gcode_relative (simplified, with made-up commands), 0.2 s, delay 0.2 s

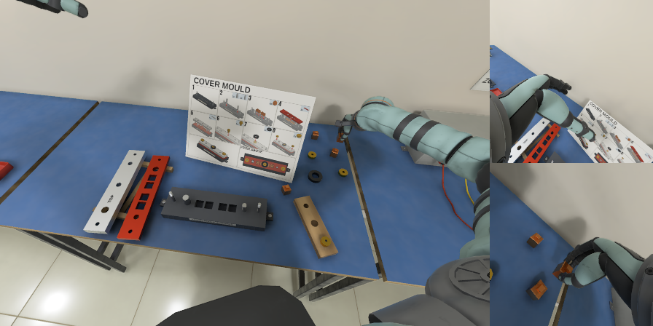R 558 -532 76, 3 -2 -100, 87 -49 4, 18, tips 13 23 104, 20 53 105, 5 53 105. L 461 97 510, 41 -75 -52, -86 -51 7, 81, tips 13 10 103, 18 -89 104, 3 -89 105. Base. Head -16 45. Camera 128 -24 581, 60 -19 -78, -27 -96 3

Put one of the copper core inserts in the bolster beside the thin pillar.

T1 G91 G1 X-30.4 Y32.5 Z9.9 A0.4 B0.1 C0.5 S2.7
T2 G91 G1 X-0.4 Y-0.1 Z0.1
